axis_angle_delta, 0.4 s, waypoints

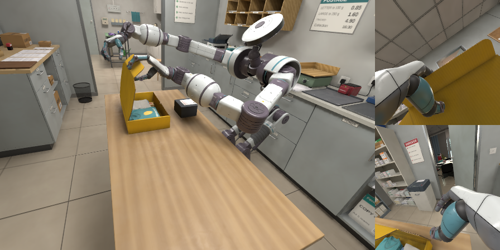R 1020 -307 285, 0 71 -71, 100 0 1, 49, tips 21 23 153, 30 93 154, 6 93 154. L 951 29 275, 93 1 -38, -38 0 -93, 45, tips 21 -26 153, 30 -92 154, 6 -90 154. Base. Camera 1072 952 525, -37 -77 -52, -92 39 7

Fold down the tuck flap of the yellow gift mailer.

right position: 0.0 0.0 0.0; gripper: 4.9; thumb: 0.0 0.0 0.0; index: 0.0 0.0 0.0
left position: -0.1 0.0 2.2; rotation: -0.10 0.99 -0.01 3.6; gripper: 5.5; thumb: 0.0 0.6 0.0; index: 0.0 -0.6 0.0; middle: 0.0 -0.6 0.0
base: 0.0 0.0 0.0
